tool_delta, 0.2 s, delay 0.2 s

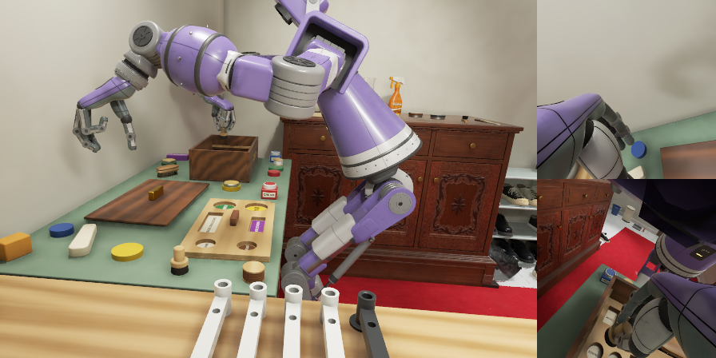R -162 178 1331, -1 99 13, 100 3 -8, 10, tips 15 34 124, 23 59 125, 6 59 126, -10 43 55. L -329 138 718, -1 100 0, 96 0 27, 53, tips 15 5 124, 21 -62 126, 4 -63 125, -10 -41 66. Base. Camera 1072, 1 27 96, 100 -4 0

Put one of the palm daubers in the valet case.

R504498553500500500490t500509497i499495498m500495498r500500500 L500500500500500500501t500500500i500500500m500500500r500500500 B500500500
